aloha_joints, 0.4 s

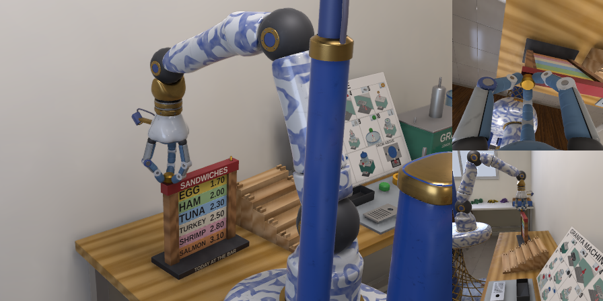R joints -4 15 5 102 -1 63 111, 482 67 241, 0 2 -100, -21 -98 -2, 19, tips 0 -18 145, 15 8 145, -15 9 145. Torso joints 527. Base. Camera -671 797 865, 73 -56 -38, -61 -79 1
[-0.066, 0.254, 0.096, 1.780, -0.009, 1.103, 1.945, 0.13, 0.000, -0.018, 0.145, 0.015, 0.008, 0.145, -0.015, 0.009, 0.145, 0.527, 0.000, 0.000, 0.000]

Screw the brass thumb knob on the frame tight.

[-0.137, 0.249, 0.018, 1.782, 0.003, 1.099, 2.467, 0.14, 0.000, -0.019, 0.146, 0.017, 0.009, 0.145, -0.016, 0.009, 0.145, 0.527, 0.000, 0.000, 0.000]
